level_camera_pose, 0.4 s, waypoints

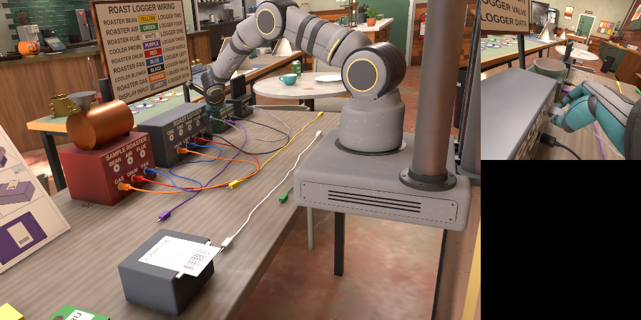R -139 349 1290, -46 84 31, 51 -3 86, 4, tips 10 29 103, 13 53 105, 6 38 53. Base. Camera 448, -3 37 93, 100 8 0
R465587573454584531551497586004t500500500i500500500m500500500 B500500500

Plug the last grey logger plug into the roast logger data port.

R463587572453583530550497586000t505524490i505472487
